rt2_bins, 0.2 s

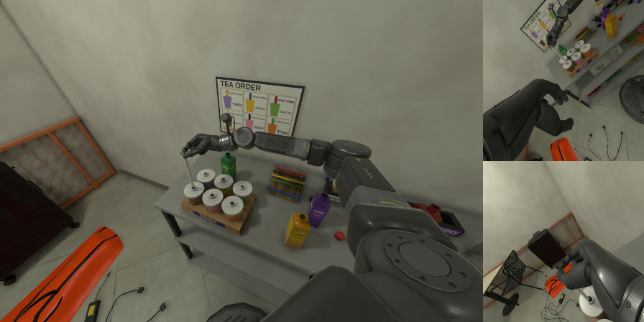R 561 -98 309, -5 93 -36, 100 5 0, 0, tips 16 38 124, 16 58 125, 6 45 64, -10 42 57, -22 41 52. L 350 314 379, 0 0 -100, -50 87 0, 37, tips 15 -20 124, 24 -73 125, 7 -73 125, -10 -40 66, -22 -39 60. Base. Head -30 40. Camera 68 -42 662, 66 -38 -65, -50 -87 0

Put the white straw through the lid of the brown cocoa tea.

0 130 128 126 128 128 128 255 128 128 128 128 128 128 128 128 128 128 128 128 128 128 128 128 128 128 128 128 128 156 128 128 128 128 128 128 128 128 128 128 128 128 128 128 128 128 128 128 128 128
